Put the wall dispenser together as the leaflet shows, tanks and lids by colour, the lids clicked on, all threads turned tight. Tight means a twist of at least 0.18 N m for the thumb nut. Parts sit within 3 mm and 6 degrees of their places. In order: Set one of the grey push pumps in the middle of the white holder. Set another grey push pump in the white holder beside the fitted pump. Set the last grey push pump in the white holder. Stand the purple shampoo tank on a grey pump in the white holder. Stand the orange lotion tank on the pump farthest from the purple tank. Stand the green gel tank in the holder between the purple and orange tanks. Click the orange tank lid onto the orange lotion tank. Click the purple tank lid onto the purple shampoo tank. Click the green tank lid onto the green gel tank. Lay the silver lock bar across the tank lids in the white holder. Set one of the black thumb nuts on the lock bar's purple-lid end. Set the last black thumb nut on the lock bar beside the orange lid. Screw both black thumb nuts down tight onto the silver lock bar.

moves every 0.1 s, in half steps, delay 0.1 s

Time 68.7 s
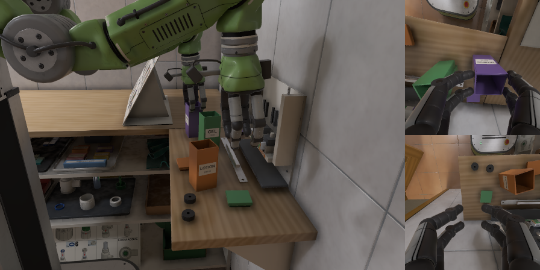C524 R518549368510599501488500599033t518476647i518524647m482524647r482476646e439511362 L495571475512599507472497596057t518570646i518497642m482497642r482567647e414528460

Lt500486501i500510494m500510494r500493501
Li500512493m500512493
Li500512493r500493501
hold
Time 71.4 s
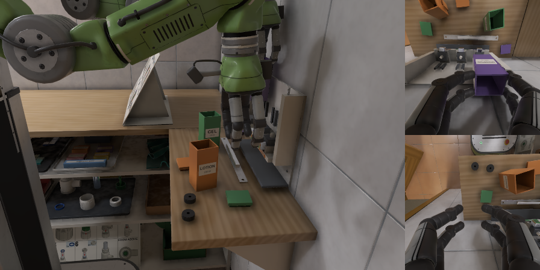C524 R518549368510599501488500599033t518476647i518524647m482524647r482476646e438511362 L541526441513599505487497599053t519567645i518498641m482498641r482566647e462495449

L498500502
hold
hold
hold
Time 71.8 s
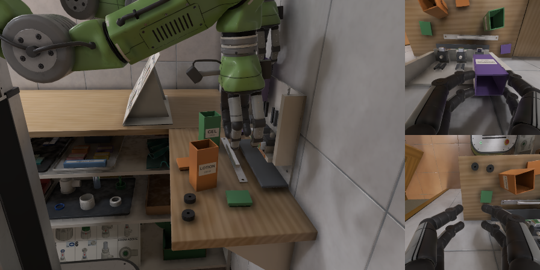C524 R518549368510599501488500599033t518476647i518524647m482524647r482476646e438511362 L541526441513599505487497599053t519567645i518498641m482498641r482566647e462495449

hold
hold
hold
L496500503500502498500
L496504503500504498500
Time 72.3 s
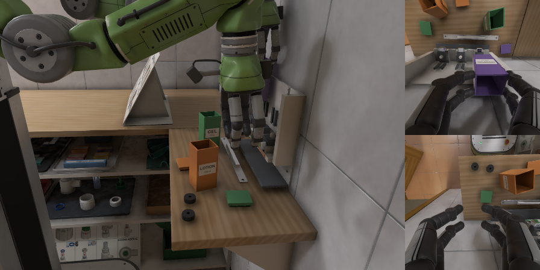C524 R518549368510599501488500599033t518476647i518524647m482524647r482476646e438511362 L541526441514599505487497599053t519567645i518498641m482498641r482566647e462495449

L496510503
L498510502
L500508502
L502502502
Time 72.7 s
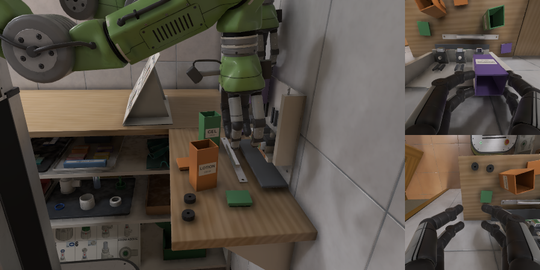C524 R518549368510599501488500599033t518476647i518524647m482524647r482476646e438511362 L541529441514599505489497599053t519567645i518498641m482498641r482566647e462497450

L500500502
L498500500
L498502500
L498504500
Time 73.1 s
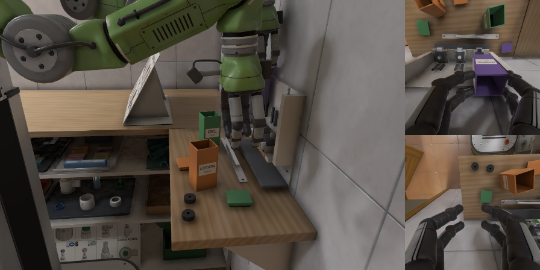C524 R518549368510599501488500599033t518476647i518524647m482524647r482476646e438511362 L541529441514599505489497599053t519567645i518498641m482498641r482566647e462497450

L498506502
L496506501
L496504501
hold
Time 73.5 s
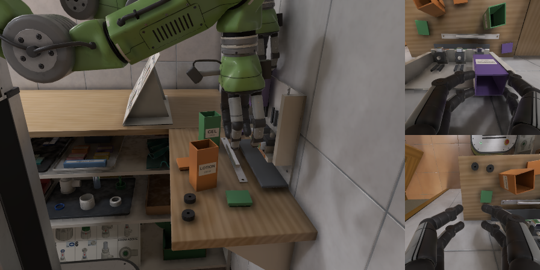C524 R518549368510599501488500599033t518476647i518524647m482524647r482476646e438511362 L541531441514599505489497599053t519567645i518498641m482498641r482566647e461498450

hold
hold
L498512500
L496524499
L496532501
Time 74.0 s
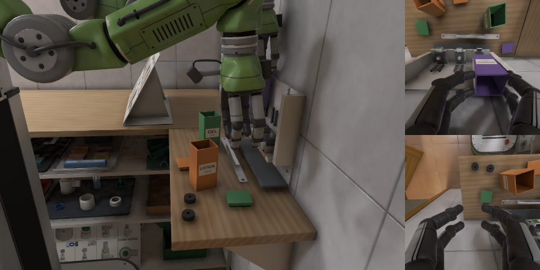C524 R518549368510599501488500599033t518476647i518524647m482524647r482476646e438511362 L541532441514599505489497599053t519567645i518498641m482498641r482566647e461499450

L498530502
L498528502
L496522499
L496512499
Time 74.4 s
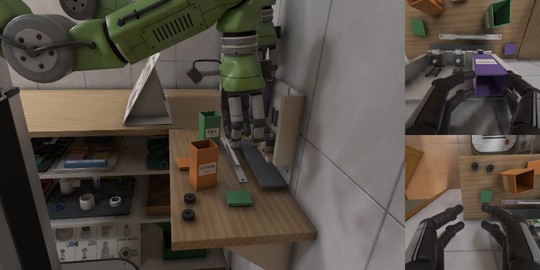C524 R518549368510599501488500599033t518476647i518524647m482524647r482476646e438511362 L541539441514599505489497599053t519567645i518498641m482498641r482566647e460503450

hold
hold
Lt500503501i500490504m500490504r500503501
Lt500499502i500487505m500487505r500501501
Lt500496503i500487505m500487505
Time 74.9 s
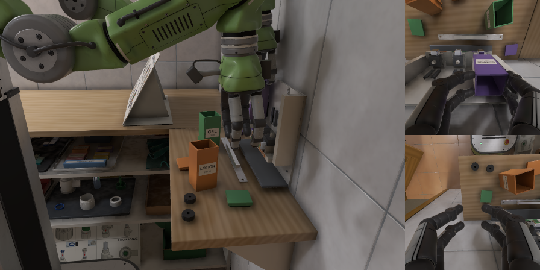C524 R518549368510599501488500599033t518476647i518524647m482524647r482476646e438511362 L541540441514599505489497599057t519568646i518495643m482496643r482567647e460503450

L498500502t500500502i500489503m500489503r500502500
Lt500506499i500498500m500498500
Lt500510497i500502499m500502499
Lt500511497i500504499m500504499
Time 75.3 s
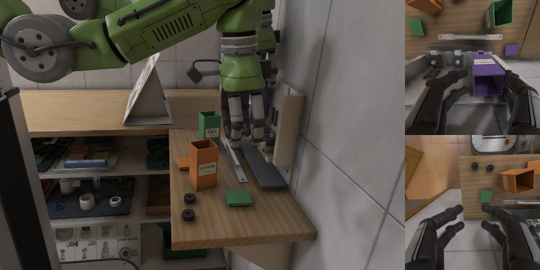C524 R518549368510599501488500599033t518476647i518524647m482524647r482476646e438511362 L541541441514599505489497599070t519570647i518484646m482485646r482569647e460503450

Lt500509497i500503499
Lt500511496
Lt499514492
Lt499515491
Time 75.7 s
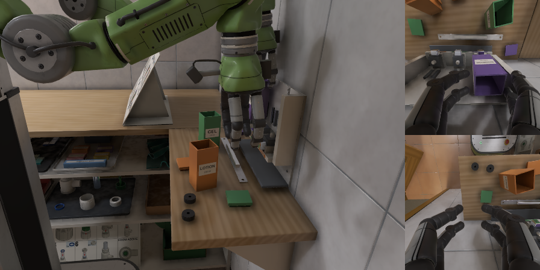C524 R518549368510599501488500599033t518476647i518524647m482524647r482476646e438511362 L541541441514599505489497599079t519582643i518487645m482488646r482570647e460503450

Lt499513491r500500499
R496500503500498500500 L498496500t499504497
R488502513500482500500 L496482501t500493505r500500499
R481506522500460498500 L496466503500502500500t500481511
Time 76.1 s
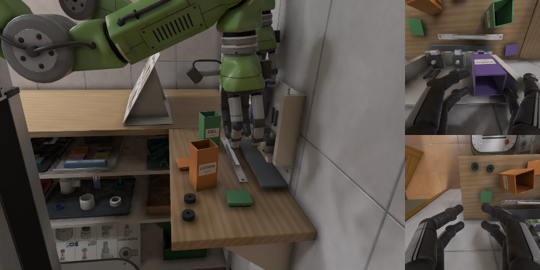C524 R518549369510600501486500599033t518476647i518524647m482524647r482476646e438511363 L541540441514599505489497599091t518595635i518487645m482488646r482569647e460503450

R476508525500452498500 L492462511t501477512
R484506516 L492478511500502500500t501473511r500501500
R493502507500492500500 Lt501485505
L498500502t500502499r500502500
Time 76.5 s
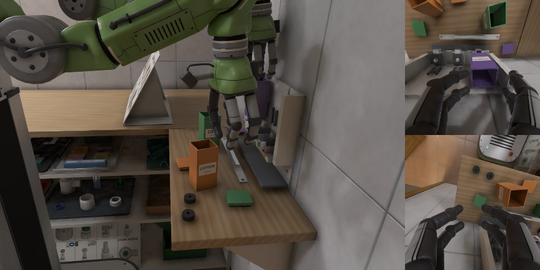C524 R514551373510599504462501593033t518476647i518524647m482524647r482476646e435511363 L540534443515599505490497599068t519571648i518488645m482488646r482568647e460501451

R500498500 Lt500511496i500500501
Lt499510496m500499501
hold
Li500500501
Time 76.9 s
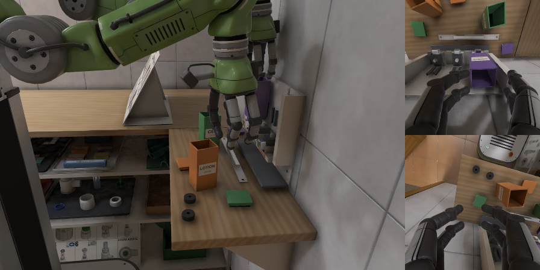C524 R515551373510599504462500592033t518476647i518524647m482524647r482476646e435511363 L540535443514599505490497599071t519574646i518487646m482488646r482570647e460501451

R489502509500482498500 L491484509500502500500
R477508521500456498500 L485468522500504500500
R465512534498434498500 L468466546498504502500
R460514543498418498500 L446474570497504504500
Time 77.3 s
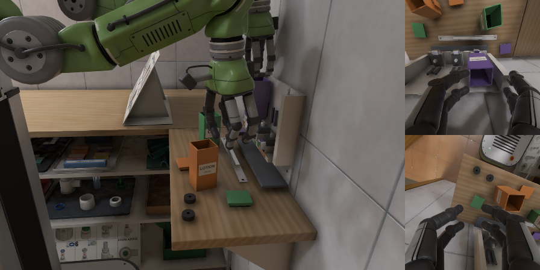C524 R513552375510599505449501586033t518476647i518524647m482524647r482476646e433511363 L539532445514599504492497600072t518575646i518487647m482487647r482570647e459500452

R459516551500412498500 L430492584
R459518551502412498500 L424508589498498502500
R459518549502412498500 L422518587497496504500
R461518547502412498500 L420522584499496504500
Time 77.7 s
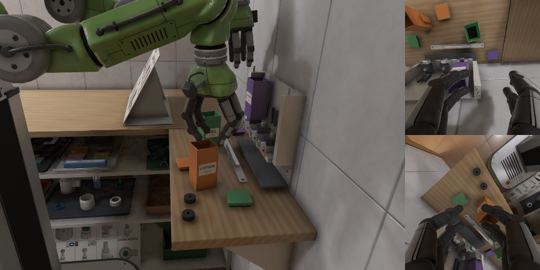C524 R505555385507599510408502540033t518476647i518524647m482524647r482476646e427511363 L526529461514599502493499600072t518575646i518487647m482487647r482570647e448502459

R464518546502414498500 L421524580499496504500
R464518542502418498500 L423524577499494504500
R471520533502438498500 L437520562499494504500
R481522522502460498500 L454516546
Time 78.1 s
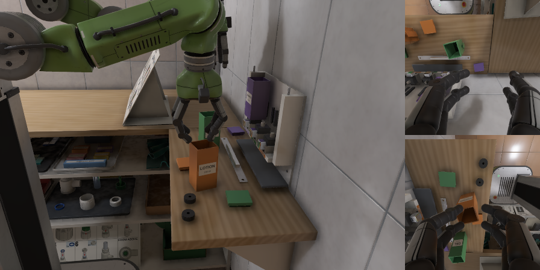C524 R497559395500599513403503477033t518476647i518524647m482524647r482476646e424510363 L510534478512599501490500599072t518575646i518487647m482487647r482570647e435506464

R490514511502480500500 L472510527
R496506501 L487504510
Le488466498
L498498498
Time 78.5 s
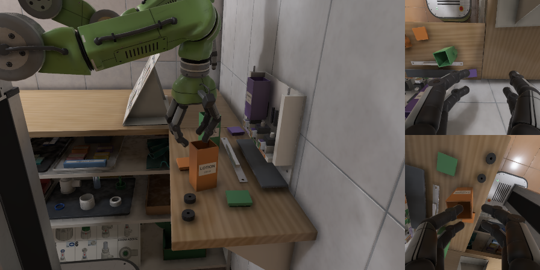C524 R494563398497599514409503459033t518476647i518524647m482524647r482476646e424511363 L503536485511599501488500599072t518575646i518487647m482487647r482570647e430508466

Rt500496500i500497500m500497500r500495500
R498498500t500481501i500493501m500492501r500486502
Rt500478501i500493500r500486501
Rt500479500i500492500m500492500r500486501
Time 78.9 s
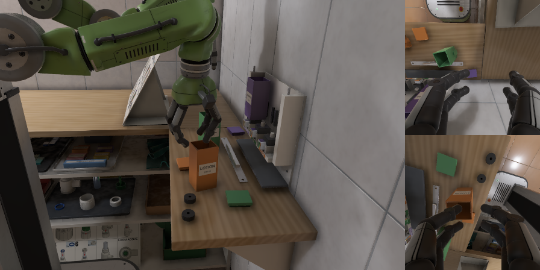C524 R494562398497599514408503460040t518465648i518521647m482521647r482468648e424511363 L503536485511599502488500599072t518575646i518487647m482487647r482570647e430508465

Rt500485500i500493499m500494499r500486500
Rt500490500r500486500
Rt500492500r500485499
Rt500493500i500499500r500488499
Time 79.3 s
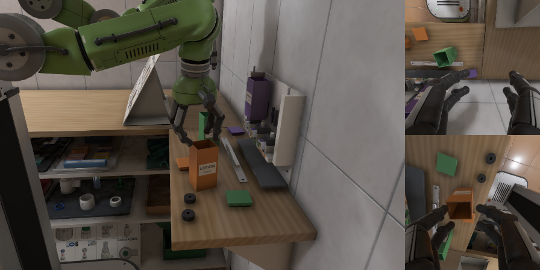C524 R494562398497599514408503460051t518447648i518514647m482514647r482454648e424511363 L503536485511599502488500599072t518575646i518487647m482487647r482570647e430508465

Rt500494500r500491499
Rt500494500r500493500
Rt500494500r500495500
Rt500494500r500495500
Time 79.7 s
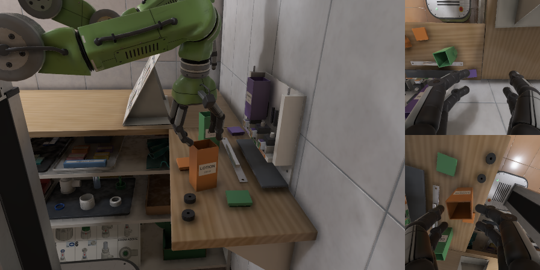C524 R494562398497599514408503460059t518438648i518513647m482514647r482440647e424511363 L503536485511599502488500599072t518575646i518487647m482487647r482570647e430508465

Rt500494500r500495500
Rt500493499r500495500
R498514500t500493498r500495500
R496532499t500494498r500495499
